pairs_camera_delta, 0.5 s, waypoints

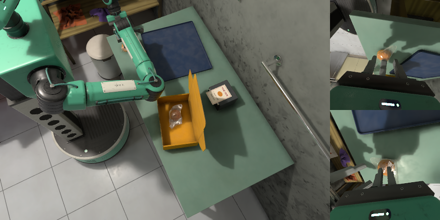R -227 -387 1370, -8 14 99, 35 93 -10, 13. L -248 -442 1373, 21 80 56, 93 -34 13, 50. Base. Camera 1187, 0 -36 -93

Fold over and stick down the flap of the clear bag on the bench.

R: position x=+0 y=-4 z=-10 | base forward=+0 left=+0 turn_left=+0.0
